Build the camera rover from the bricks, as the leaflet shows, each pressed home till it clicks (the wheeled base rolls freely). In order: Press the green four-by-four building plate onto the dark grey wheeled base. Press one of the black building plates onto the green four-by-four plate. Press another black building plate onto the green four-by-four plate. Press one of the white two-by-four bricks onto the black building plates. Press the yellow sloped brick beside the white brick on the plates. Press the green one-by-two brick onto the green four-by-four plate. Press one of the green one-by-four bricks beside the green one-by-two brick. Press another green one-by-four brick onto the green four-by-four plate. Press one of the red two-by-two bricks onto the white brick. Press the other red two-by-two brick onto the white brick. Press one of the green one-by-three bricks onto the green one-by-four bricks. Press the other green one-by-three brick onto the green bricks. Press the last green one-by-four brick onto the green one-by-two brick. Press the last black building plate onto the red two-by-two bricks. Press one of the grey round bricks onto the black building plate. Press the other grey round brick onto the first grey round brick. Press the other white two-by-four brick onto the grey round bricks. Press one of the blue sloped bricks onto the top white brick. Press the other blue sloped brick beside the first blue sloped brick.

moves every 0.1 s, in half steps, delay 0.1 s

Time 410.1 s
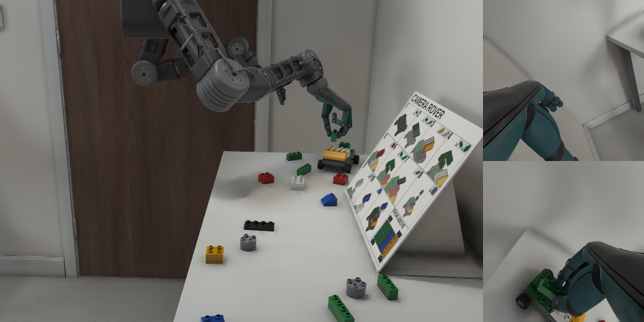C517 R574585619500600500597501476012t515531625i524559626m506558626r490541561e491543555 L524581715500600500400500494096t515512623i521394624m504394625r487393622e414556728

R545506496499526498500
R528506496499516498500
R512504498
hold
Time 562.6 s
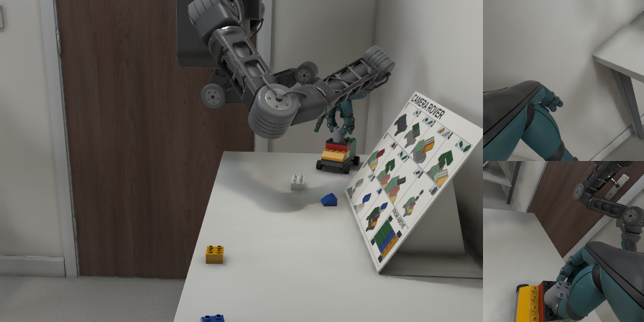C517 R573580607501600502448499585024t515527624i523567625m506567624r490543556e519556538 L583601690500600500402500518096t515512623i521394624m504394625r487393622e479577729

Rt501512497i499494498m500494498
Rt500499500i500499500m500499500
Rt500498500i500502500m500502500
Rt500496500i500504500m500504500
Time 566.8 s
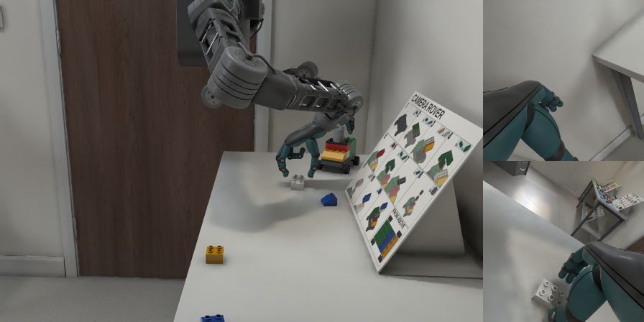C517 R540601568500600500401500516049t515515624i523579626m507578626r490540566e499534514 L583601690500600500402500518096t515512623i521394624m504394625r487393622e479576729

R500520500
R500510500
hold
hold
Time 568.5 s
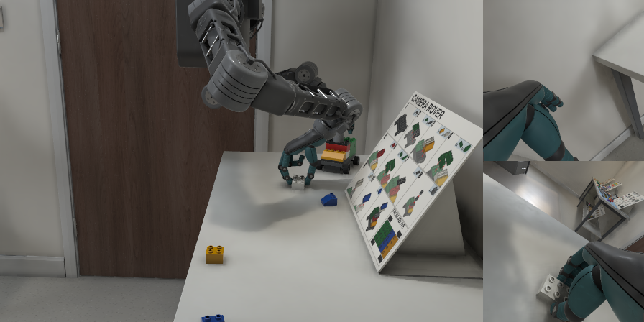C517 R540605568500600500401500516029t515523624i524567625m507567625r490540564e499535514 L583601690500600500402500518096t515512623i521394624m504394625r487393622e479576729

R510434509500514500500
R519428521498528501500
R522438526498536501500
R523454528500538500500
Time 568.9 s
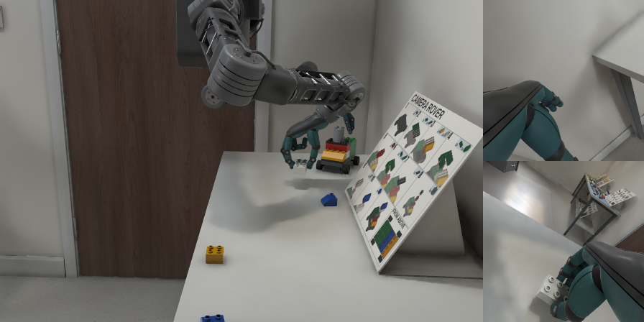C517 R541593570500600500403500526028t515523624i524566626m506566625r490540561e499532513 L583601690500600500402500518096t515512623i521394624m504394625r487393622e479576729

R523462528502538499500
R524466529501538502500
R524466529500540500500e506490498
R526468529500540500500e505488496
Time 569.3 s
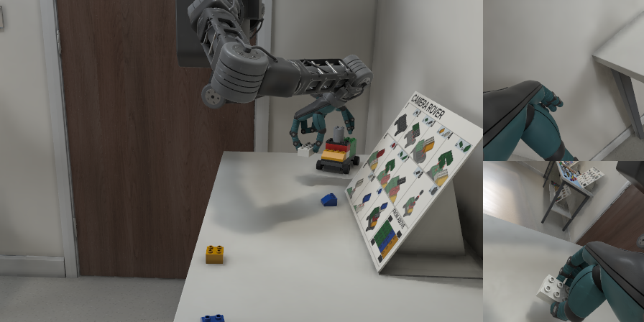C517 R546584576500600500414500551028t515523624i524566626m506566625r490540561e500531513 L583601690500600500402500518096t515512623i521394624m504394625r487393622e479576729

R523468528500538500500
R523468528500538500500
R524470529502538499500
R523474528502540499500
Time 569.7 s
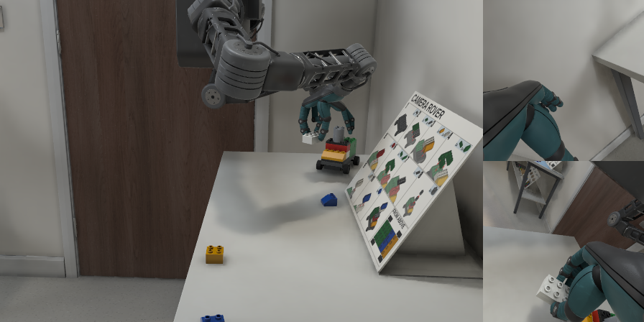C517 R551577582500600499432500573028t515523624i524566626m506566625r490540561e502529512 L583601690500600500402500518096t515512623i521394624m504394625r487393622e479577729

R523478528500540500500
R523482528500538500500
R524486529500538500500
R523488528499538498500
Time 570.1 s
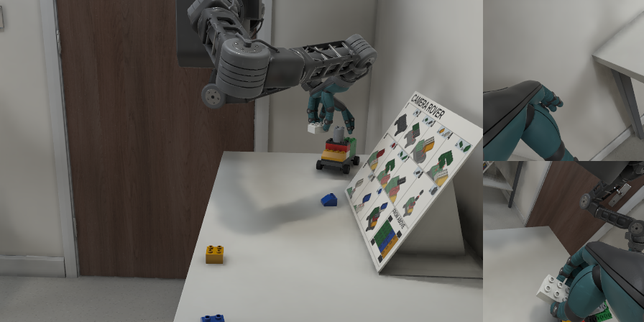C517 R556572588500600500455500590028t515523624i524566626m506566625r490540561e502528512 L583601690500600500402500518096t515512623i521394624m504394625r487393622e479577729

R523490528499540498500
R523494528500540500500
R524496529502538499500
R524498529502538499500
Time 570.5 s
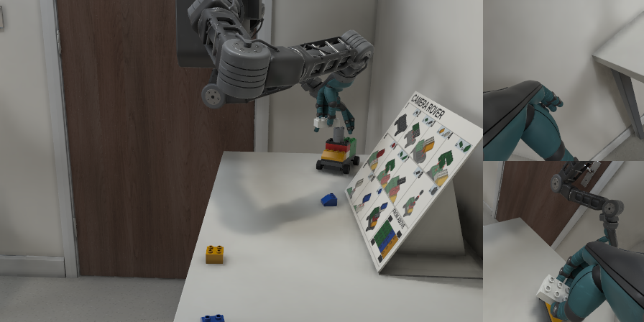C517 R561570594500600500483500599028t515523624i524566626m506566625r490540561e502529513 L583601690500600500402500518096t515512623i521394624m504394625r487393622e479577729

R523500528499538498500
R521500528499538498500
R524500529500538500500
R524500529500540500500
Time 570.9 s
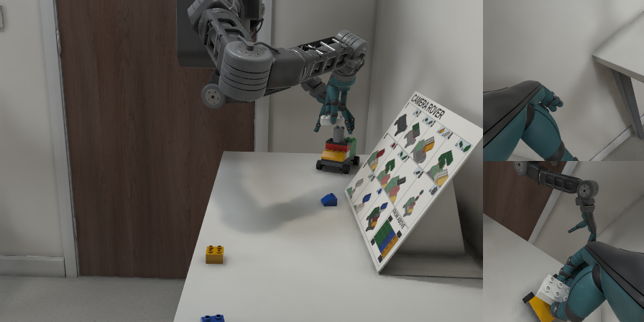C517 R566570600500600500510500599028t515523624i524566626m506566625r490540561e503530513 L583601690500600500402500518096t515512623i521394624m504394625r487393622e479577729

R523502528499540498500
R521504526499538498500e514506508
R517506523500530500500
R515506518500522500500
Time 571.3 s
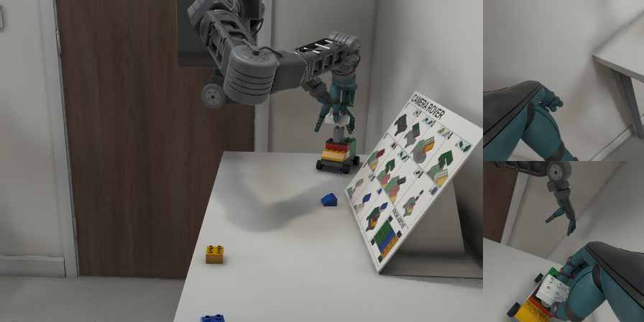C517 R571570606500600500538500593028t515523624i524566626m506566625r490540561e506532515 L583601690500600500402500518096t515512623i521394624m504394625r487393622e479576729

R507504508500512500500
hold
hold
R500500500
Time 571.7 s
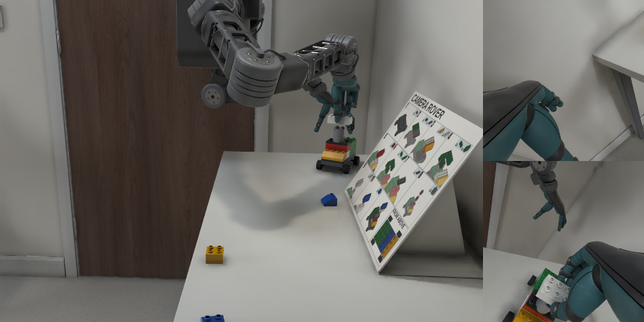C517 R573571608500600500547500588028t515523624i524566626m506566625r490540561e508533516 L583601690500600500402500518096t515512623i521394624m504394625r487393622e479576729

hold
R501504502503500501500
R501508502503500503500
R501510502
R501510502
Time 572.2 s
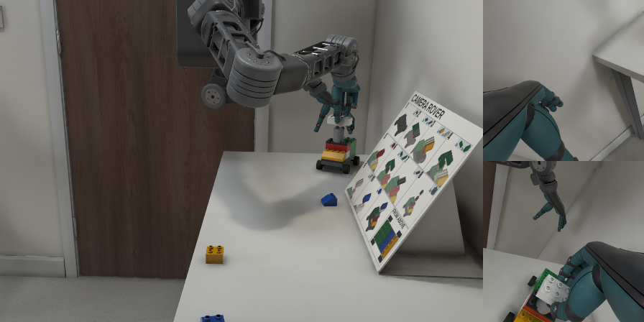C517 R573572608499600501547500588028t515523624i524566626m506566625r490540561e507534516 L583601690500600500402500518096t515512623i521394624m504394625r487393622e479576729

R500510500
R500510500
hold
R500502500
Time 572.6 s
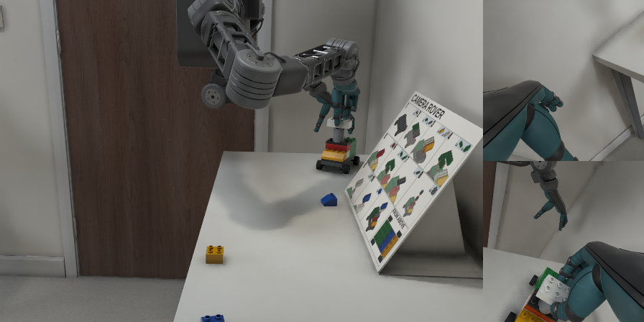C517 R573574608498600501547500588028t515523624i524566626m506566625r490540561e507534517 L583601690500600500402500518096t515512623i521394624m504394625r487393622e479576729

hold
hold
hold
hold
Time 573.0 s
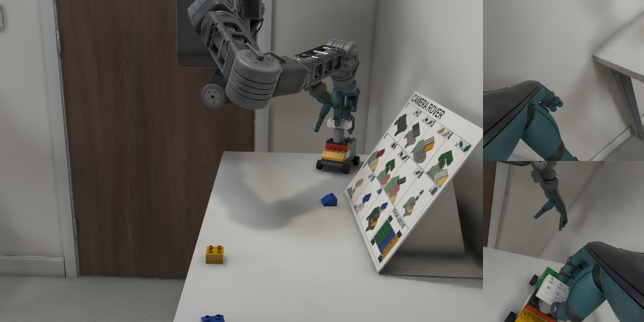C517 R573574608499600501547499588028t515523624i524566626m506566625r490540561e507534517 L583601690500600500402500518096t515512623i521394624m504394625r487393622e479576729

R500496500
R500490500
R501490502500498500500
hold
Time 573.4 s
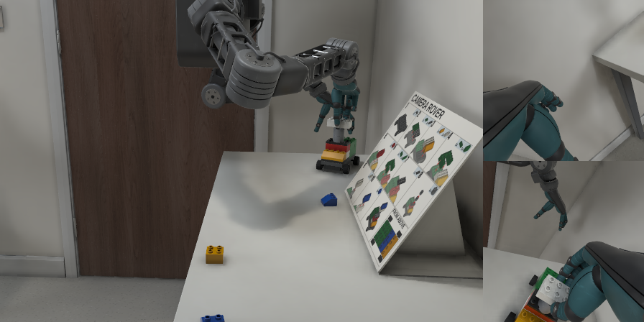C517 R573573608498600501547500588028t515523624i524566626m506566625r490540561e507534516 L583601690500600500402500518096t515512623i521394624m504394625r487393622e479576729

R501502502t501506499r500501499
R500506500
R500508500
R500508500
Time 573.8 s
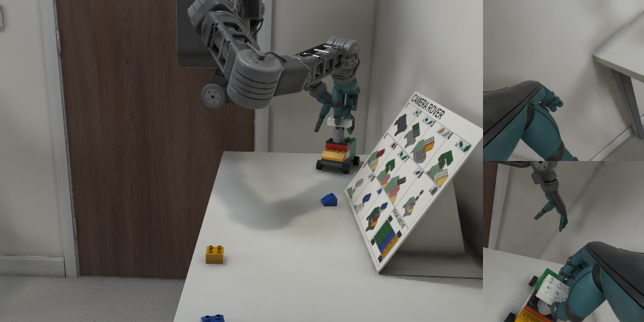C517 R573573608498600501546500589028t515523624i524566626m506566625r490541561e508534517 L583601690500600500402500518096t515512623i521394624m504394625r487393622e479576729

hold
hold
hold
R497508499
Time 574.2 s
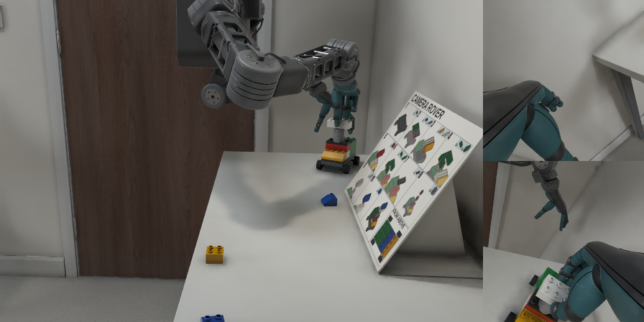C517 R573574608498600501546500589028t516523624i524566626m506566625r490541560e507535517 L583601690500600500402500518096t515512623i521394624m504394625r487393622e479576729

R497514499t501512498i499494498m500495499
R495518498t502520495i498490497m500491497r500500499
R495520498t503526492i498487496m500489496r500501498
R495518498t503526492m500489496r500501497
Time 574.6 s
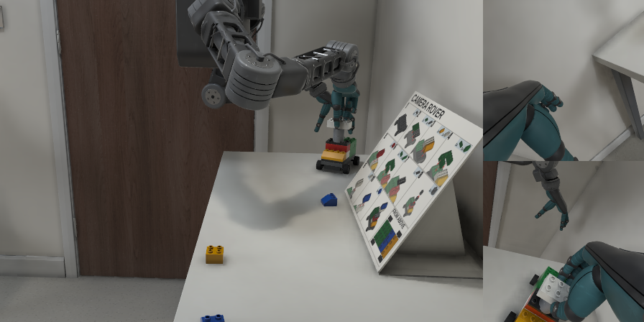C517 R573575608499600502546499589027t516523624i524565625m506565625r490541560e507535517 L583601690500600500402500518096t515512623i521394624m504394625r487393622e479576729

R496512500
R496508501r500501498
R498504501
R500502500
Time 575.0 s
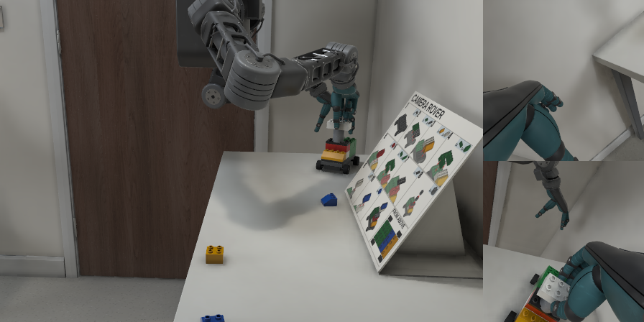C517 R573576608499600501546499589026t516524624i524565625m507565625r490543557e506535517 L583601690500600500402500518096t515512623i521394624m504394625r487393622e479576729

R501500502
hold
R500500500
hold
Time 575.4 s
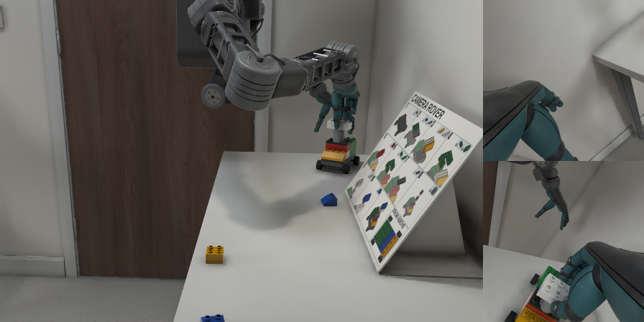C517 R573576608499600501546499589026t516524624i524565625m507565625r490543556e507535517 L583601690500600500402500518096t515512623i521394624m504394625r487393622e479576729

hold
hold
hold
Rt501518495i499491497m499492497
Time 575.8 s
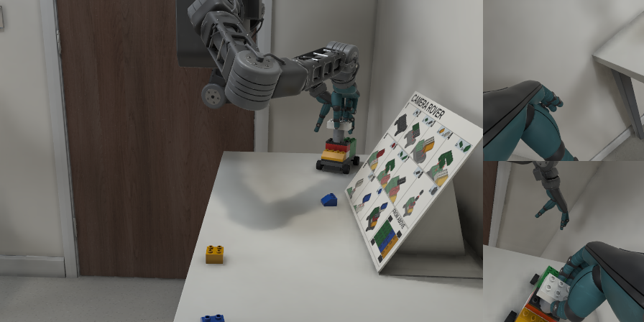C517 R573576608499600501546499589026t516524624i524565626m507565625r490543556e507535517 L583601690500600500402500518096t515512623i521394624m504394625r487393622e479576729

Rt500505499i500497499m500498499
Rt500499500i500501500m500501500
Rt500497500i500503500m500503500
Rt500495500i500507500m500507500
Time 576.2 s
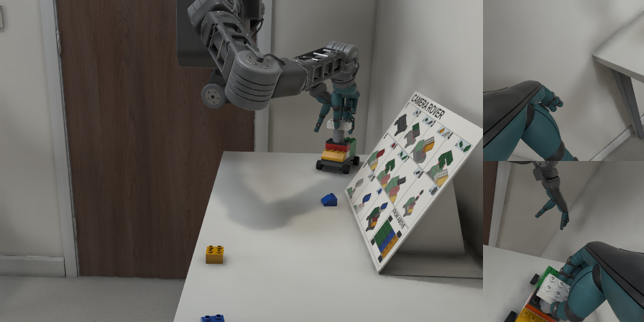C517 R573576608498600501547500589029t516523624i524566625m507566625r490543556e507535517 L583601690500600500402500518096t515512623i521394624m504394625r487393622e479576729

Rt500490500i500513500m500513500r500498504
Rt499493500i500510500m500510500r500499505
Rt499497500i500505500r500499505
Rm500501500r500499505
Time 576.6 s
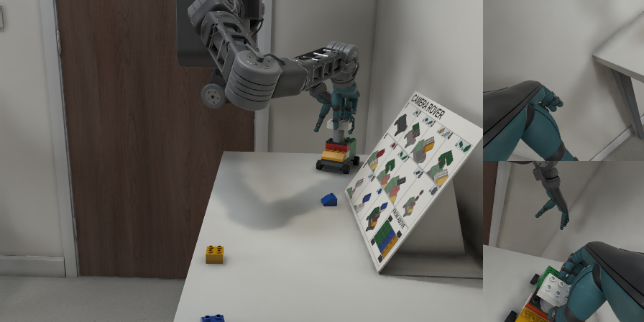C517 R573576608498600501547500589049t516514624i524578626m507578625r490542560e507535517 L583601690500600500402500518096t515512623i521394624m504394625r487393622e479576729

Rt500501500r500499504
Rr500499503
hold
R502498499
